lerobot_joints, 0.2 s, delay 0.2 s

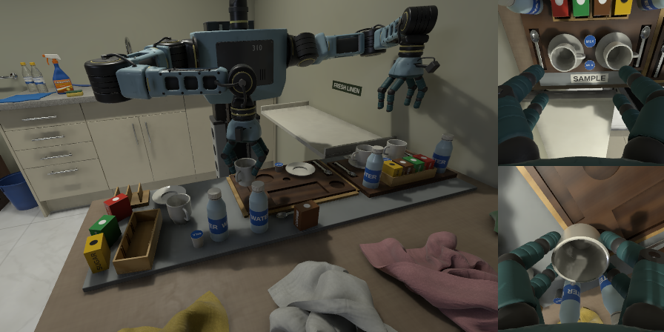R joints 83 39 -90 113 83 -89 17, 412 -102 115, 1 -1 -100, 53 85 -1, 40, tips 19 -29 130, 19 28 131, -19 28 130, -19 -29 131. L joints 121 87 -109 114 -84 100 -65, 390 398 222, 0 0 -100, -5 -100 0, 79, tips 19 48 131, 19 -47 132, -19 -48 131, -19 48 131. Torso joints 684. Base. Camera 984 -259 420, -86 25 -45, 30 95 -4
{"right_j1.pos": 83.4, "right_j2.pos": 38.7, "right_j3.pos": -89.5, "right_j4.pos": 113.2, "right_j5.pos": 83.3, "right_j6.pos": -89.1, "right_j7.pos": 16.6, "right_grip.pos": 36, "right_thumb_x.pos": 18.9, "right_thumb_y.pos": -28.5, "right_thumb_z.pos": 130.4, "right_index_x.pos": 18.6, "right_index_y.pos": 27.9, "right_index_z.pos": 130.9, "right_middle_x.pos": -18.6, "right_middle_y.pos": 28.1, "right_middle_z.pos": 130.4, "right_ring_x.pos": -18.6, "right_ring_y.pos": -28.5, "right_ring_z.pos": 131.0, "left_j1.pos": 121.4, "left_j2.pos": 87.3, "left_j3.pos": -109.1, "left_j4.pos": 114.4, "left_j5.pos": -83.9, "left_j6.pos": 100.4, "left_j7.pos": -65.3, "left_grip.pos": 71, "left_thumb_x.pos": 18.6, "left_thumb_y.pos": 48.2, "left_thumb_z.pos": 131.2, "left_index_x.pos": 18.6, "left_index_y.pos": -47.4, "left_index_z.pos": 131.6, "left_middle_x.pos": -18.6, "left_middle_y.pos": -48.1, "left_middle_z.pos": 131.3, "left_ring_x.pos": -18.6, "left_ring_y.pos": 47.7, "left_ring_z.pos": 131.2, "t1.pos": 684.3, "forward.pos": 0.0, "left.pos": 0.0, "turn_left.pos": 0.0}

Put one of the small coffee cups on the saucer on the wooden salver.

{"right_j1.pos": 83.0, "right_j2.pos": 14.8, "right_j3.pos": -89.3, "right_j4.pos": 105.5, "right_j5.pos": 82.8, "right_j6.pos": -91.0, "right_j7.pos": 63.0, "right_grip.pos": 23, "right_thumb_x.pos": 18.8, "right_thumb_y.pos": -24.3, "right_thumb_z.pos": 129.9, "right_index_x.pos": 18.6, "right_index_y.pos": 20.9, "right_index_z.pos": 128.9, "right_middle_x.pos": -18.6, "right_middle_y.pos": 22.1, "right_middle_z.pos": 129.4, "right_ring_x.pos": -18.6, "right_ring_y.pos": -20.0, "right_ring_z.pos": 129.0, "left_j1.pos": 121.5, "left_j2.pos": 87.3, "left_j3.pos": -109.0, "left_j4.pos": 114.4, "left_j5.pos": -83.8, "left_j6.pos": 100.6, "left_j7.pos": -65.3, "left_grip.pos": 71, "left_thumb_x.pos": 18.6, "left_thumb_y.pos": 48.2, "left_thumb_z.pos": 131.8, "left_index_x.pos": 18.6, "left_index_y.pos": -46.9, "left_index_z.pos": 131.4, "left_middle_x.pos": -18.6, "left_middle_y.pos": -48.4, "left_middle_z.pos": 131.3, "left_ring_x.pos": -18.6, "left_ring_y.pos": 48.4, "left_ring_z.pos": 131.2, "t1.pos": 682.8, "forward.pos": 0.0, "left.pos": 0.0, "turn_left.pos": 0.0}
